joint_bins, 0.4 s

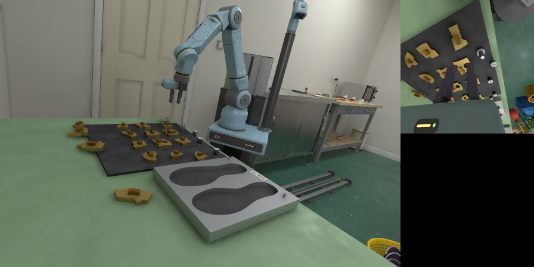R joints 40 20 17 116 -32 58 -71, 422 -211 144, -10 -9 -99, -67 74 0, 23. Torso joints 403. Camera 1356 172 336, -92 -25 -31, -31 94 17

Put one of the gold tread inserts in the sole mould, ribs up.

128 152 120 139 109 87 125 83 128
